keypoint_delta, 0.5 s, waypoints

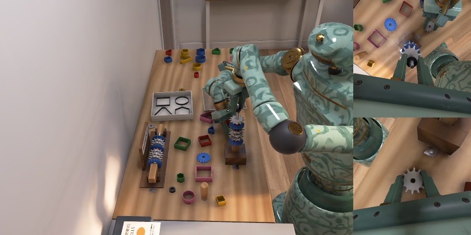R 186 917 1058, 33 84 -44, -79 -1 -61, 39. L 172 689 940, -7 99 13, 85 -1 52, 21. Base. Camera 937, -4 61 79, 100 6 0

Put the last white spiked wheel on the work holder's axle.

R501502499492501495507501506 L515530475458488528494488551 B500500500
